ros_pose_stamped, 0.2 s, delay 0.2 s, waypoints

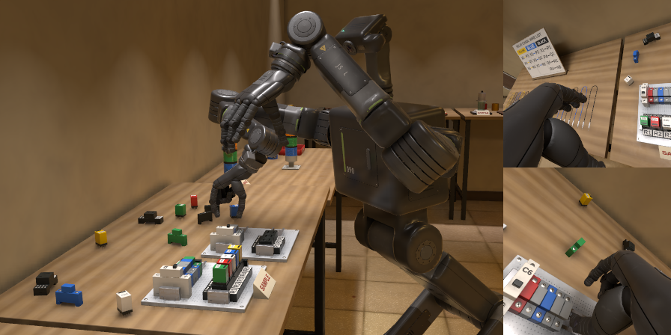R 397 -168 85, 0 0 -100, 79 -61 0, 29, tips 15 16 124, 16 76 125, 7 44 68, -10 41 59, -22 40 54. L 486 233 338, 0 0 -100, -100 0 0, 96, tips 15 12 123, 21 -106 124, 4 -106 125, -13 -107 122, -28 -104 102. Base. Camera 901 1178 502, -39 -90 -20, -92 40 -3
right_pose: {position: {x: 0.3967, y: -0.1676, z: 0.0845}, orientation: {x: 0.897, y: 0.441, z: -0.001, w: 0.002}}
right_gripper: {position: 0.0287}
right_thumb: {thumb_x: 0.0153, thumb_y: 0.0162, thumb_z: 0.1242}
right_index: {index_x: 0.0157, index_y: 0.0763, index_z: 0.1254}
right_middle: {middle_x: 0.0068, middle_y: 0.0436, middle_z: 0.0677}
right_ring: {ring_x: -0.0103, ring_y: 0.0413, ring_z: 0.0588}
right_little: {little_x: -0.0223, little_y: 0.0403, little_z: 0.0540}
left_pose: {position: {x: 0.4860, y: 0.2334, z: 0.3376}, orientation: {x: 0.708, y: -0.707, z: 0.001, w: 0.002}}
left_gripper: {position: 0.0960}
left_thumb: {thumb_x: 0.0151, thumb_y: 0.0120, thumb_z: 0.1231}
left_index: {index_x: 0.0211, index_y: -0.1057, index_z: 0.1242}
left_middle: {middle_x: 0.0040, middle_y: -0.1062, middle_z: 0.1253}
left_ring: {ring_x: -0.0125, ring_y: -0.1069, ring_z: 0.1215}
left_little: {little_x: -0.0281, little_y: -0.1044, little_z: 0.1022}
base: {forward: 0.0000, left: 0.0000, turn_left: 0.000}

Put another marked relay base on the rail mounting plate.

right_pose: {position: {x: 0.4461, y: -0.2545, z: 0.0945}, orientation: {x: 0.898, y: 0.441, z: 0.001, w: 0.000}}
right_gripper: {position: 0.0367}
right_thumb: {thumb_x: 0.0153, thumb_y: 0.0109, thumb_z: 0.1241}
right_index: {index_x: 0.0148, index_y: 0.0820, index_z: 0.1253}
right_middle: {middle_x: 0.0058, middle_y: 0.0436, middle_z: 0.0737}
right_ring: {ring_x: -0.0093, ring_y: 0.0387, ring_z: 0.0638}
right_little: {little_x: -0.0212, little_y: 0.0395, little_z: 0.0585}
left_pose: {position: {x: 0.4857, y: 0.2325, z: 0.3381}, orientation: {x: 0.707, y: -0.707, z: 0.000, w: 0.001}}
base: {forward: 0.0001, left: -0.0002, turn_left: 0.000}
